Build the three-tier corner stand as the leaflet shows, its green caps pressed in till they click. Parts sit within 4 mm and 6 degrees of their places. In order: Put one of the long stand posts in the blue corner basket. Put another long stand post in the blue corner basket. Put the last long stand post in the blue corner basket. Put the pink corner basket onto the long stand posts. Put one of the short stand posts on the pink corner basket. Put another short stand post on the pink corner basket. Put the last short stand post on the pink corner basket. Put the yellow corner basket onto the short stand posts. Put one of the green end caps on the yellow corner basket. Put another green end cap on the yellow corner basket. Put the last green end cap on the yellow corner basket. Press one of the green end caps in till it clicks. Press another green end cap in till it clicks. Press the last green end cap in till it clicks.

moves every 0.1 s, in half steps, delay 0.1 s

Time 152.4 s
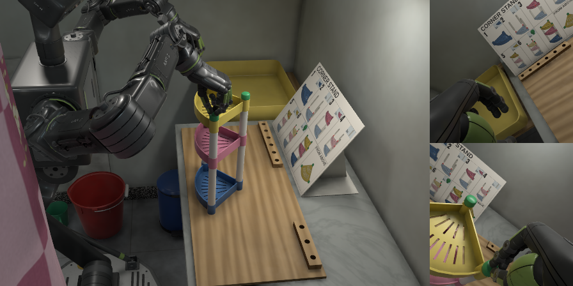C536 R501648487500600500599500511000t515539624i524550625m507553625r490540566l479539560e461609409 L481668607500600500401500489035t515478624i523429625m507429625r490460566l479461560e396644644

R497532497t500505498i500499499m500499499r500500498l500501498
R497538497t502516494i499495498m499494497r500500497
R498538496t504528488i497491496m499489494r500500497l501500497e503504503
R498538496t503522491i498492497m499493496r500500497l501500497
Rt503516494i499495498m500498499r500500497
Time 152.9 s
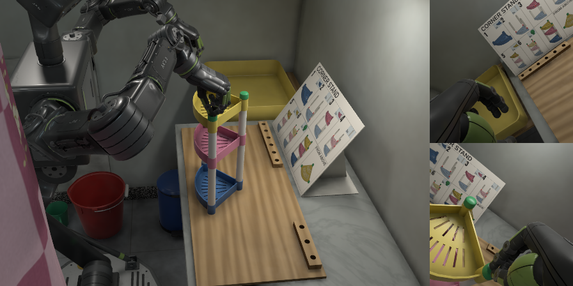C536 R501649488503600502599497511000t514539624i522547624m505547623r490540563l479539558e461609408 L480668607500600500401500489035t515478624i523429625m507429625r490460566l479461560e396644644

Rt502509497i500497499m501501501r500501498
Rt501508497i500498499m501502501l500501499
hold
Rr500500501l500500501
hold
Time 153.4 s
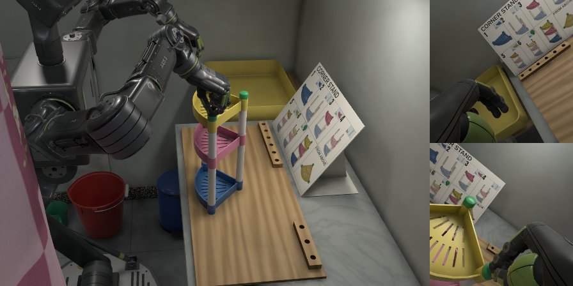C536 R501649488503600502599497511000t515538624i523545624m506549623r490541561l479540555e460609408 L480668607500600500401500489035t515478624i523429625m507429625r490460566l479461560e396644644

hold
R500512497
R503488500
R520474522t501509498i499499500
R538468547t501509498i498500500m500499500
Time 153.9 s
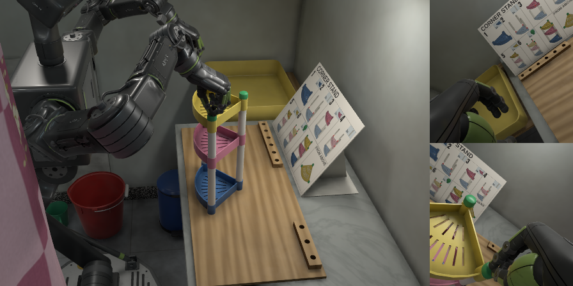C536 R501648487500600501599500511000t514540624i524546624m506549623r490541562l479540556e461608409 L481668607500600500401500489035t515478624i523429625m507429625r490460566l479461560e396644644

R553478569t501509497i498498499m500498499
R562490580t502510496m500497499
R565498583t502511496i499497499r499500499l500500499e540488592
R562500575t502513495i499497498m499496498e532492585
R543506554t502514495i499496498r500501499
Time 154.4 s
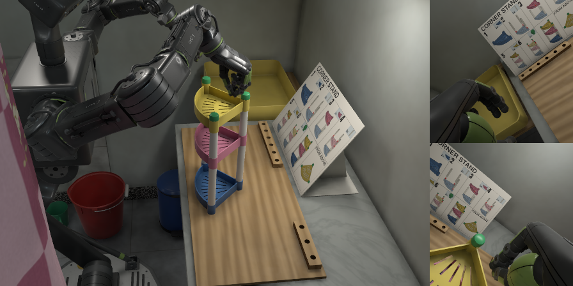C536 R516644506499600500599501511000t514541624i523547625m506550624r490541562l479540556e471604429 L481668607500600500401500489035t515478624i523429625m507429625r490460566l479461560e396644644

R525514529t501505498i500499499m500499500r500501497l501501498
R510518510t501503500i500499500m500500501
R501520499t501503499r500501499l500501499
R497520497r500500501
R497522497m500499499l500500501
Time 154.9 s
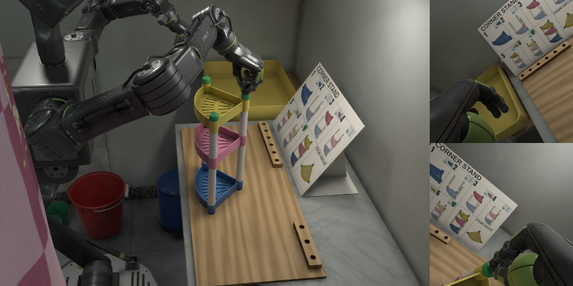C536 R523648515500600500599500511000t515542624i524550626m506550625r490542559l479541553e475605438 L481668607500600500401500489035t515478624i523429625m507429625r490460566l479461560e396644644

R497532497t501504499
R497540497497500503500
R497540497t502515495i499496498m500495498r500500501l501499501
R496540496t504525489i497491495m499491495r500500499l501500500
Rt503522491i497490496m499492496l500500499
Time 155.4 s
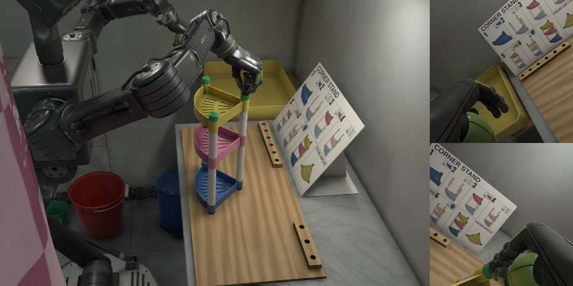C536 R523649515503600501599497511000t514541624i523547625m506550624r490541560l479540555e475606437 L480668607500600500401500489035t515478624i523429625m507429625r490460566l479461560e396644644

Rt503516494i498492497m500496498
Rt502510497i499494498m501499500
R498540496t501506498i499496499m501500500r500500501l501500501
Rt501506498r500500502
hold
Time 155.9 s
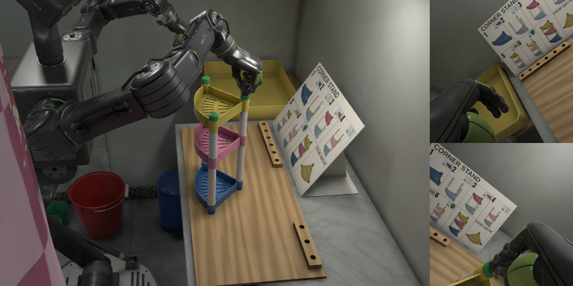C536 R523649515503600501599497511000t515542624i524547625m506549624r490541559l478540554e475606437 L480668607500600500401500489035t515478624i523429625m507429625r490460566l479461560e396644644

R498522496r500500502l500499502
R498496496
R483478509e492480514
R461466527t501506498i500501499
R435470546t502507498
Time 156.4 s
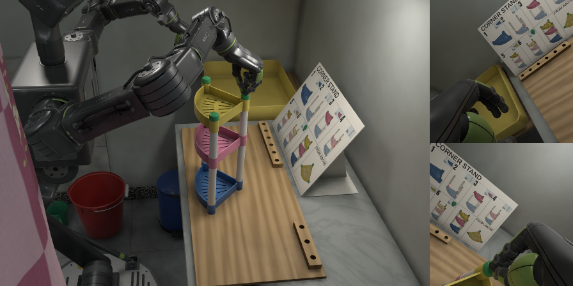C536 R522647516500600500599500511000t514541624i523547625m506550624r490541562l479539556e475605439 L481668607500600500401500489035t515478624i523429625m507429625r490460566l479461560e396644644

R416484561t502508497i499500499m500498499
R413496566t502509497i499499499m500497499
R416500566t502511496i499498498m500497498l500500499e486474561
R432504552t502513495i499496498m500495497r500500499e487478551
R454512531t502509497i500498499m500497499r500500497l501501498e494490536
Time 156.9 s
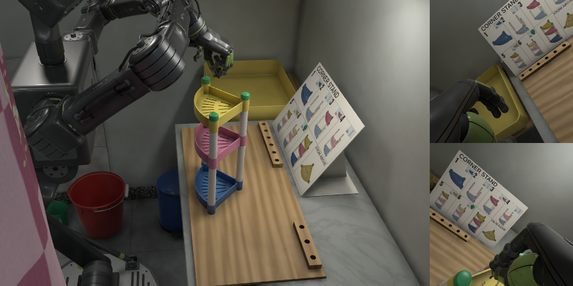C536 R502644532501600499599500511000t514542624i523547625m506550624r490541562l478539556e471597452 L481668607500600500401500489035t515478624i523429625m507429625r490460566l479461560e396644644

R476518513t501503499i501502500m500500501l501501498
R490520502m499501500
R497520497t501502499i501503501m499501500r500500501l500500501
R500522497t501503499
R497526497t501504499m500499500
